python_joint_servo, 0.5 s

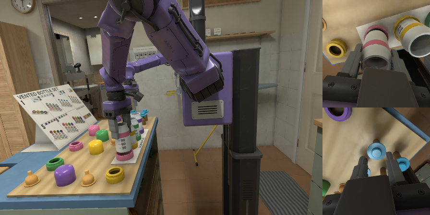R joints 143 65 38 121 77 94 -116, 426 -290 116, 0 0 -100, -73 -68 0, 39. L joints 152 40 35 135 -40 -69 57, 354 166 112, 0 0 -100, -44 -90 0, 54. Torso joints 730. Base. Camera 137 784 344, 10 -97 -23, -99 -8 -8
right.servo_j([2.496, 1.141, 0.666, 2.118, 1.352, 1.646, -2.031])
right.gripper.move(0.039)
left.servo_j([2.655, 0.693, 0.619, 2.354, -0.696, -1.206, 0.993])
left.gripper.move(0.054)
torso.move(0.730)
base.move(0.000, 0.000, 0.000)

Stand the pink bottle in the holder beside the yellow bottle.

right.servo_j([2.443, 1.146, 0.649, 2.127, 1.328, 1.579, -1.993])
left.servo_j([2.601, 0.666, 0.592, 2.360, -0.783, -1.129, 1.002])
left.gripper.move(0.045)
